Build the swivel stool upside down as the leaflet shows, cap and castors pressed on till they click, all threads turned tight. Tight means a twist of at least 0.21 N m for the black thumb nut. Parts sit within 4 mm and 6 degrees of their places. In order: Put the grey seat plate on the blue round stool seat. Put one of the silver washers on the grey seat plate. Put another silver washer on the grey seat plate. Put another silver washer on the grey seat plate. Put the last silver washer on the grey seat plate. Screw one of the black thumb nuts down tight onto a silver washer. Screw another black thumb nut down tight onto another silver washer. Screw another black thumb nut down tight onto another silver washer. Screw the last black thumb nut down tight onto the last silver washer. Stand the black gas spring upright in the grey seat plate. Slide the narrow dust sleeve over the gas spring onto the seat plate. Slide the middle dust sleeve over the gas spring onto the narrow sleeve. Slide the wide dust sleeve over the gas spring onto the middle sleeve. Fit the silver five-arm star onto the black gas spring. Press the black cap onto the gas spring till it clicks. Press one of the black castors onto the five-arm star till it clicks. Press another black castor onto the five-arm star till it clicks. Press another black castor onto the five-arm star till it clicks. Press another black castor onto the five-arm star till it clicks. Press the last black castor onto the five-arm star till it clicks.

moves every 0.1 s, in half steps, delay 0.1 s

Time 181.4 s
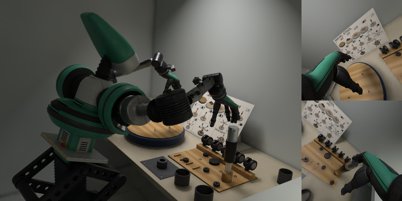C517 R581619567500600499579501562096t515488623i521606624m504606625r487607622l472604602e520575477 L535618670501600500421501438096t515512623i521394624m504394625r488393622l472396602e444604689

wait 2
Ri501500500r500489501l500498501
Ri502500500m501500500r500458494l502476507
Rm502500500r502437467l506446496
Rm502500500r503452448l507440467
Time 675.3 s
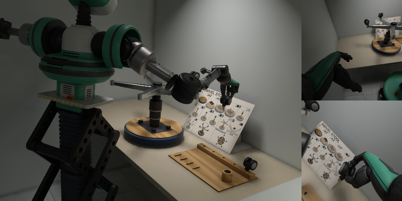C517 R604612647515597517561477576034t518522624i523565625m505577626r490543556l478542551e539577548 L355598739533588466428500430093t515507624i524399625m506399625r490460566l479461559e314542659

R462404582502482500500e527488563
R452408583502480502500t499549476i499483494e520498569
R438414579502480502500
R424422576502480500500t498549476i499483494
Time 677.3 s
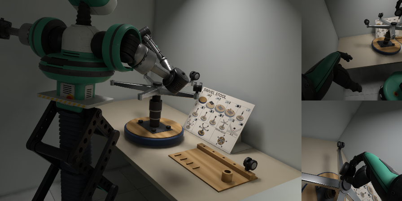C517 R495581698507597522528477593034t516522624i524565625m504577626r490543556l478542551e531586608 L355598739533588466428500430093t515507624i524399625m506399625r490460566l479461559e314542659

R371528515e437510567
R373528515t502549476i498486495e431508564
R381526514
R394524511
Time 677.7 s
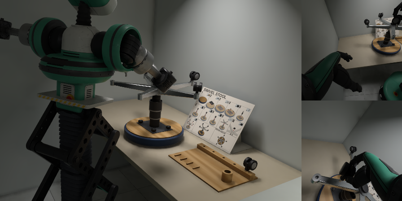C517 R467587701507597523528476593034t516522624i524565625m504577626r490543556l478542551e518588622 L355598739533588465428500430093t515507624i524399625m506399625r490460566l479461559e314542659

R428524506
R460522502
R486514501
hold
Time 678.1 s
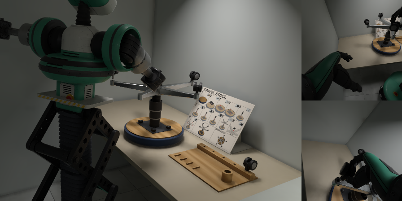C517 R451592703507597523528476593034t515522624i524565625m504577626r490543556l478542551e507590628 L355598739533588466428500430093t515507624i524399625m506399625r490460566l479461559e314542659

hold
R500498500
hold
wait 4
R504498496504500502500
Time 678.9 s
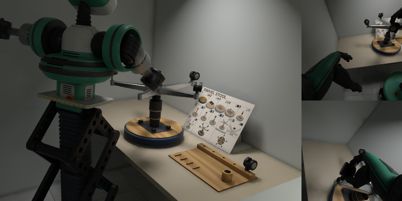C517 R451593703506597523528476593034t515522624i524565625m504577626r490543556l478542551e507590628 L355598739533588465428500430093t515507624i524399625m506399625r490460566l479461559e314542659

R506498494508500504500t502549476
R506500492510500505500
R504500494508500504500
R504498496506500502500
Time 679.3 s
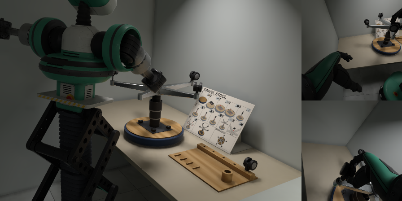C517 R451593702504596527528473592034t514522624i523565625m504577626r490543556l478542551e509591626 L355598739533588465428500430093t515507624i524399625m506399625r490460566l479461559e314542659

hold
hold
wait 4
R498500500
R496500502
